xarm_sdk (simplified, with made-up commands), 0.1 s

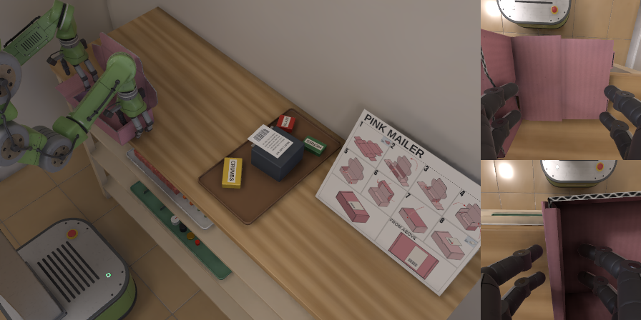R 429 -105 887, 0 0 -100, -2 100 0, 40, tips 18 -28 146, 18 28 146, -18 28 146, -18 -27 146. L 422 181 911, -1 0 -100, -2 100 0, 100, tips 18 58 147, 18 -58 147, -18 -58 147, -18 57 147. Base. Camera -73 -1092 2110, 42 43 -80, 71 -70 0
right.set_servo_cartesian([428.8, -104.6, 886.8, -179.9, 0.0, -178.6])
right.set_gripper_position(267)
right.move_thumb(18.4, -27.9, 145.8)
right.move_index(18.4, 27.7, 146.0)
right.move_middle(-18.4, 28.0, 145.7)
right.move_ring(-18.4, -27.5, 145.6)
left.set_servo_cartesian([422.3, 180.6, 910.6, -179.9, -0.3, -179.0])
left.set_gripper_position(672)
left.move_thumb(18.2, 58.1, 146.6)
left.move_index(18.4, -57.6, 146.5)
left.move_middle(-18.4, -57.7, 146.6)
left.move_ring(-18.4, 57.4, 146.9)
base.move(0.0, 0.0, 0.0)

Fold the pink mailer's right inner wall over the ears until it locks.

right.set_servo_cartesian([428.7, -105.2, 886.6, -179.9, 0.0, -178.6])
right.set_gripper_position(287)
right.move_thumb(18.4, -29.5, 146.9)
right.move_index(18.4, 29.0, 147.0)
right.move_middle(-18.4, 29.0, 145.8)
right.move_ring(-18.4, -29.7, 146.2)
left.set_servo_cartesian([420.6, 164.9, 910.0, -179.5, 0.0, -178.5])
left.set_gripper_position(696)
left.move_thumb(18.2, 60.1, 146.6)
left.move_index(18.4, -60.6, 146.5)
left.move_middle(-18.4, -60.7, 146.6)
left.move_ring(-18.4, 60.4, 146.9)
base.move(0.0, -0.1, 0.0)
